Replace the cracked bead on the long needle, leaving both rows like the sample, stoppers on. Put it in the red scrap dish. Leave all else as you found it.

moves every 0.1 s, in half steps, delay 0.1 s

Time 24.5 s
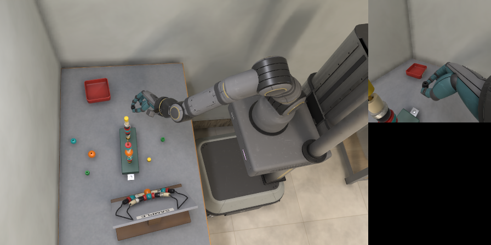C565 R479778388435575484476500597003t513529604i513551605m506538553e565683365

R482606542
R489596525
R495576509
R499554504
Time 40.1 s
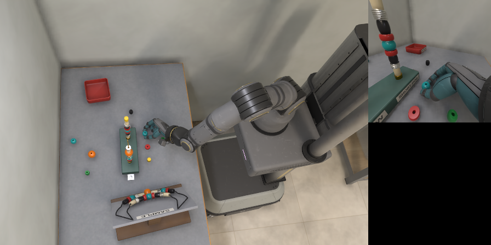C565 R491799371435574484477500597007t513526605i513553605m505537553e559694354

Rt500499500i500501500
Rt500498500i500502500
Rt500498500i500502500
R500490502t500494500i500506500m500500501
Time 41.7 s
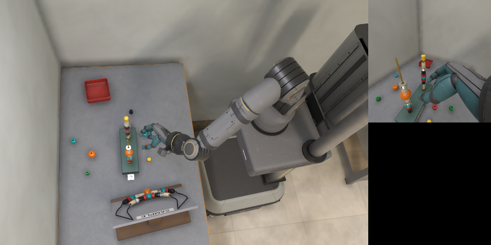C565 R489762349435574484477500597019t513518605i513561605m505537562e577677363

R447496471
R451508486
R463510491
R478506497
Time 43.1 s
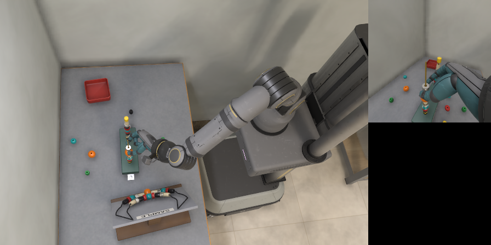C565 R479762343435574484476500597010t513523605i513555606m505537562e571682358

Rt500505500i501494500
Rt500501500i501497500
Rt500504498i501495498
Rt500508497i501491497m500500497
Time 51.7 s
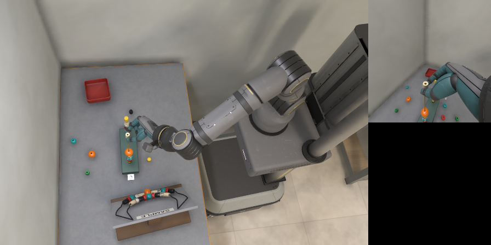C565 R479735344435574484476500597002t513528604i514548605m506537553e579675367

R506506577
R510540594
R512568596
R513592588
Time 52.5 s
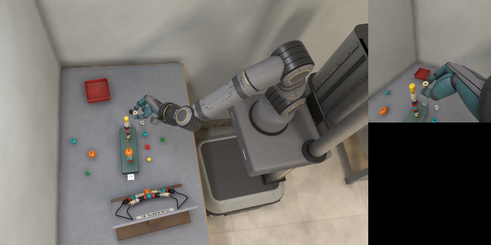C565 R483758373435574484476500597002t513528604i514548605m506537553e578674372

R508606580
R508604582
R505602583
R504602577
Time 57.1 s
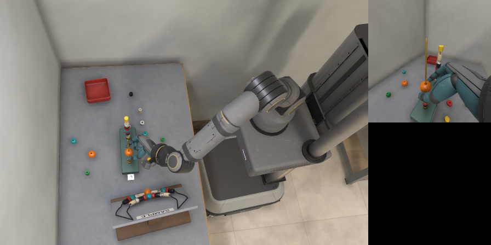C565 R479771343435574484476500597017t513518604i513559606m505536562e566686357

Rt500504500i501493500
Rt499500500i501497499
Rt500505499i501494498m500500499
Rt500509498i501491497m500500497
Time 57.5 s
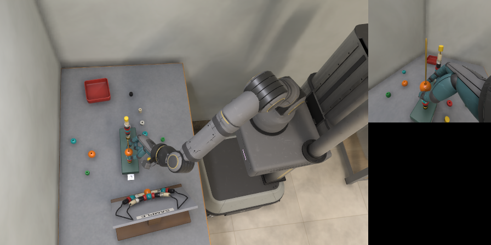C565 R479771343435574484477500597014t513519605i513555606m505536562e566686357

Rt501512497i501489497
R500498500m500500497
R500488500t501512497i501489497m500500497
R500472502
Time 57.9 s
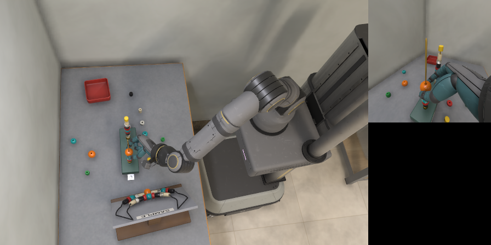C565 R479771343435574484476500597012t513521604i513554605m505537559e566686357

R500446502m500500497
R500424502
R500410502
R500404502m500500498
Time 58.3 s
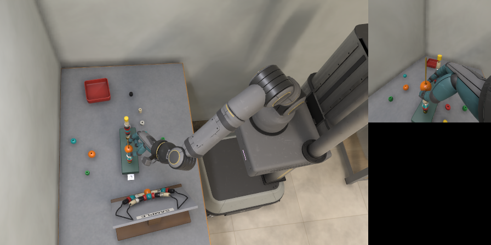C565 R479760343435574484477500597012t513521604i513554605m506537556e570681361

R500404500
R500404502
R500406502m500501498
R502410502
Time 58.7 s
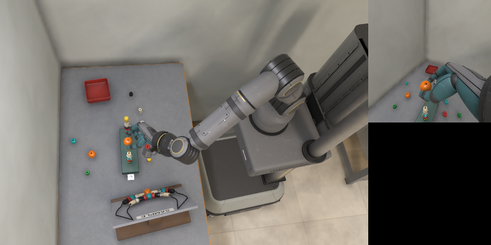C565 R479743343435574484476500597012t513521604i513554605m506537554e576677366

R514430504
R529456508
R556492515
R578524520
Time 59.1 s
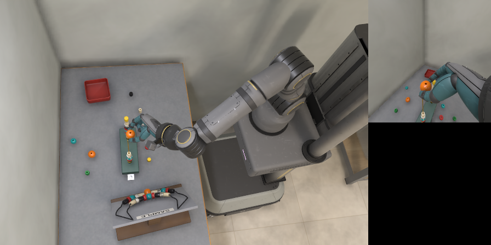C565 R484734344435574484476500597012t513521604i513554605m506538553e581673370

R580560520
R568590517
R549612512
R539622509
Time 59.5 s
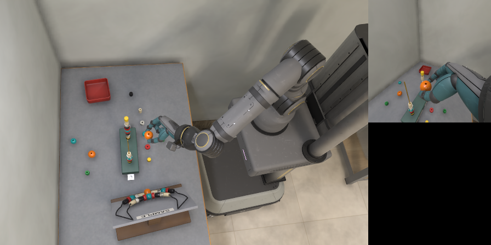C565 R496747347435574484476500597012t513521604i513554605m506538553e586672371

R531624508
R529624508e458528450
R527624508
R527624508
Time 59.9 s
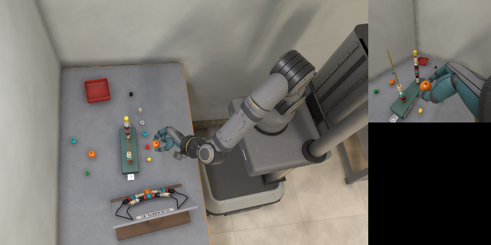C565 R502769348435574484476500597012t513521604i513554605m506538553e578676363

R521622507
R513618506
R508604503
R504586502
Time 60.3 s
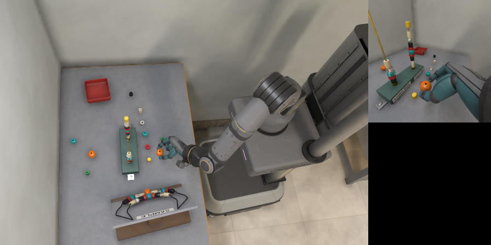C565 R505788349435574485477500597012t513521604i513554605m506538553e571684355

R502560500
R500540502
R500520502
hold
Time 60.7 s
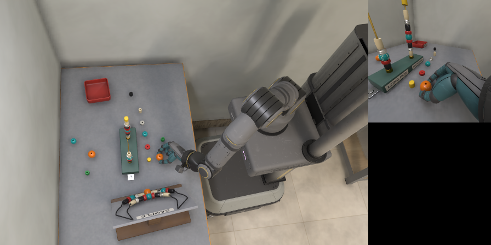C565 R505799349435574484477500597012t513521604i513554605m506538553e565692349

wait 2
R498500500t500505499i501494499
Rt500499500i500499500
Ri500501500
R500500502t500498500i500502500
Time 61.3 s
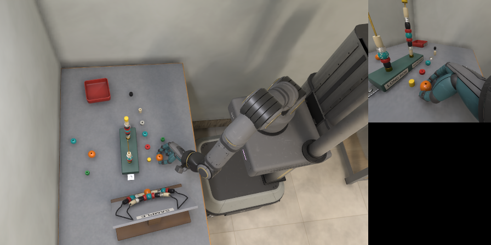C565 R505799349435574484477500597014t513520604i512555606m506538553e565693348

Rt500498500i500502500
R500498502t500497500i500503500
R500488502t500494500i500508500m500499503
R498472502t500496500m500499506
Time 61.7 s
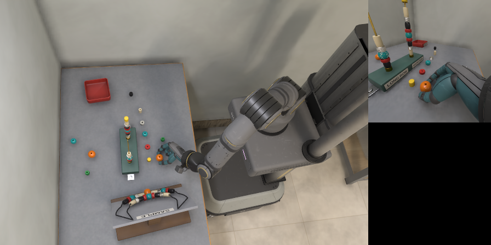C565 R505799349435574484476500597018t513518604i512558606m506538553e565693349

R492444499m500498506
R480418495m500500505
R457404490m500500504
R433404487
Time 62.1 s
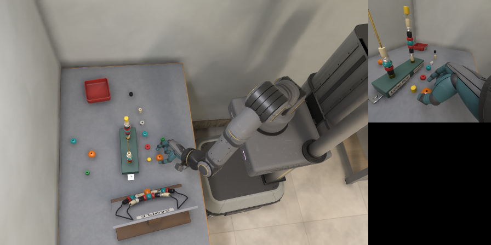C565 R503789348435574484476500597023t513514604i512564606m506536560e569685355

R415420483
R412440481
R418470481
R427494485
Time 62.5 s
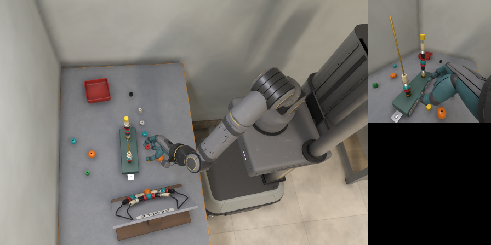C565 R489776345435575484477500597024t513514604i512564606m506536562e568684358

R443508489
R459510493
R476506497
R490504499
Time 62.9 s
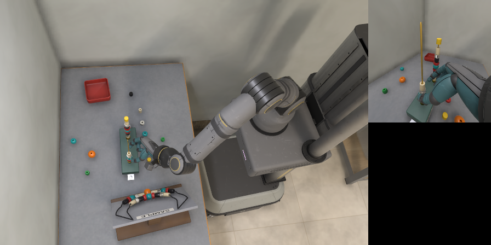C565 R480777343435575485477500597024t513514604i512564606m506536562e564688356

hold
hold
hold
Rt500503500i500495499
Rt500505500i500493499
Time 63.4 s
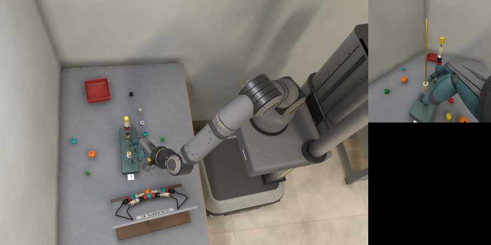C565 R479777343435574484476500597023t513514604i512564606m506536562e563689356

hold
Rt500504500i500495500
Rt500504500i500496500
Rt500504500i500496500
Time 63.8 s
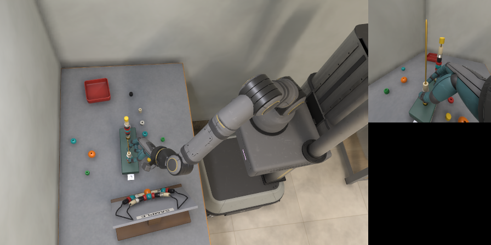C565 R479777343435574484476500597015t513519604i513557605m506536562e563689356

Rt500504500i501496500
Rt500504500i501496500
Rt499504500i500496500
Rt500504500i500496500
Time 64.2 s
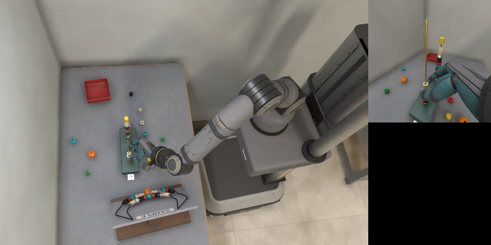C565 R479777343435574484476500597008t513524604i513552605m506536562e563689356

Rt500504500i500496500
Rt500504500i500496500
Rt500505500i501496500
Rt500503499i500497499
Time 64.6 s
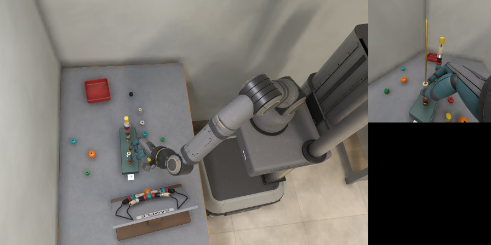C565 R479777343435574484476500597004t513527605i513550606m506536562e563689356

Rt500507498i501494498m500500499
Rt501510496i502490496m500500497
R500496502
R500486502t501511496i502489496m500500497
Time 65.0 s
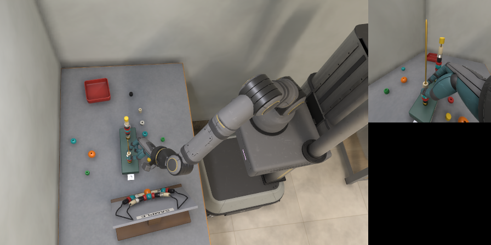C565 R479777343435574484476500597002t513528604i514548605m506536560e563689356

R500470502t501511497m500500497
R500446502
R500424502m500500497
R500408502
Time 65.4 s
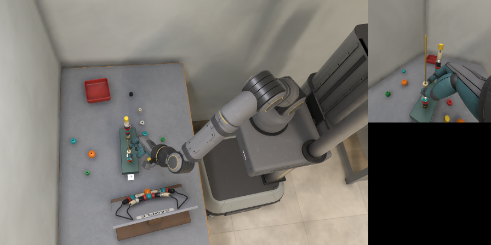C565 R479771343435574484476500597002t513528604i514548605m506536557e565686358

R500402502
R500402500m500500498
R498400500
R498400502
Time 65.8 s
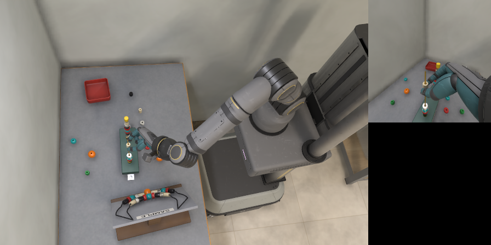C565 R479752343435574484476500597002t513528604i514548605m506537554e572679364

R500402502m500501499
R501412504
R504428513
R512456536
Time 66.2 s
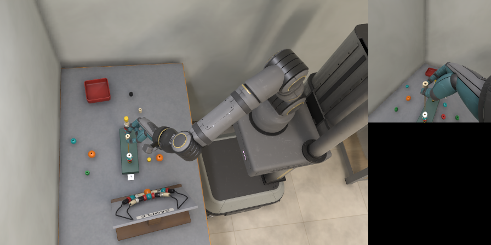C565 R479737343435574484476500597002t513528604i514548605m506537553e577676368

R521488559
R530526580
R533556587
R532586581
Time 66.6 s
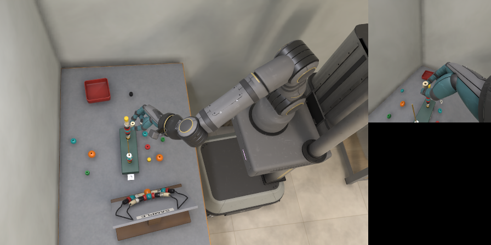C565 R484738355435574484476500597002t513528604i514548605m506537553e584672374

R528604568
R523614559
R523616557
R524614562
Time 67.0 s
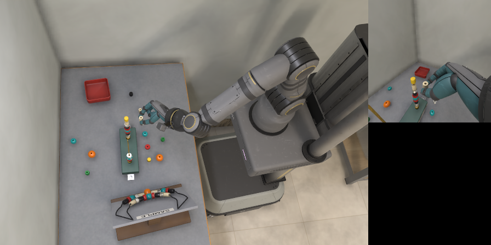C565 R489757367435574484476500597002t513528604i514548605m506537553e581673374

R526612564
R528610568
R528608568e440534478
R524606564
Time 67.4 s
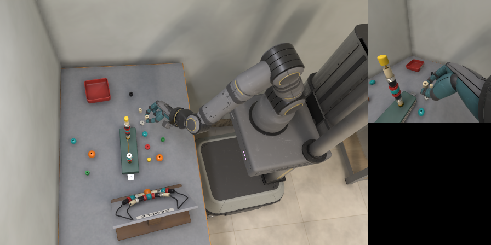C565 R493776378435574484476500597002t513528604i514548605m506537553e572677371

R521602553
R514594534
R508582519
R501562506
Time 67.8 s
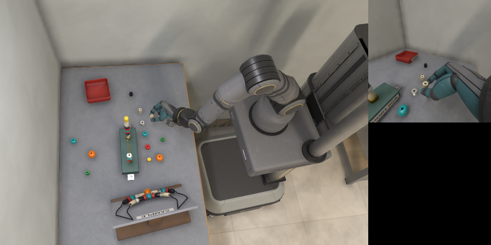C565 R496793385435574484476500597002t513528604i514548605m506537553e560686368

R500542502
R498520500t502511497m500500499
hold
hold
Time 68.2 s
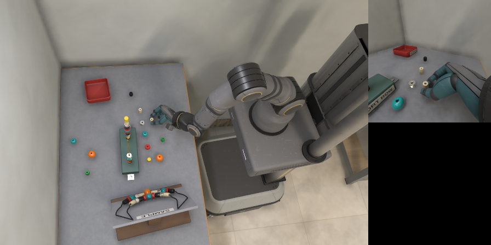C565 R496799385435574484476500597002t513528604i514548605m506537553e556691366

hold
R500502500t501506498i501495498
R500504500t499500500i500499500
Rt500499500i500501500
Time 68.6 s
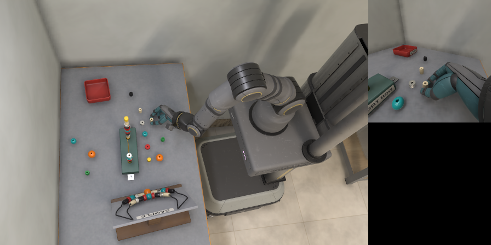C565 R496799385435574484477500597003t514528605i514549605m506537552e555691366

Rt500498500i500502500
Rt500498500i500502500
R500498502t500497500i500503500
R500488502t499493500i499508500m500499504
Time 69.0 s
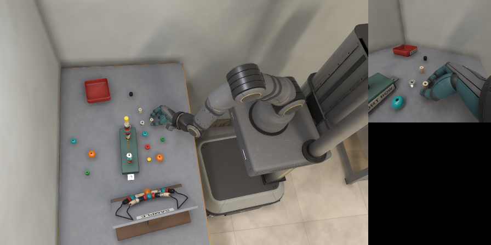C565 R496799385435574484476500597007t513525605i514551605m506537552e555691366

R500474500i499508500m500499505
R499450492m499500506
R497434479m499500505
R490432450m500500505
